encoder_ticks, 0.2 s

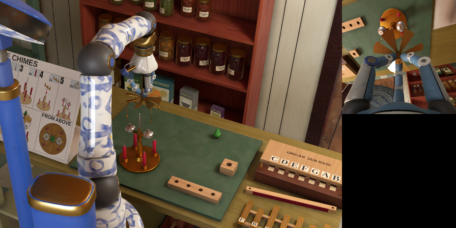R joints -24 18 -32 88 10 76 -42, 513 -2 266, 1 1 -100, 84 54 1, 10, tips 0 -14 145, 11 6 146, -11 6 146. Torso joints 499. Base. Camera -922 -375 1246, 80 15 -59, 21 -98 4
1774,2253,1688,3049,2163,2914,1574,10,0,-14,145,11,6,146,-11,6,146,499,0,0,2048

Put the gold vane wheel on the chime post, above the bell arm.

1732,2165,1675,3147,2120,2898,1680,0,0,-1,139,-6,-4,135,7,-4,135,499,0,0,2048
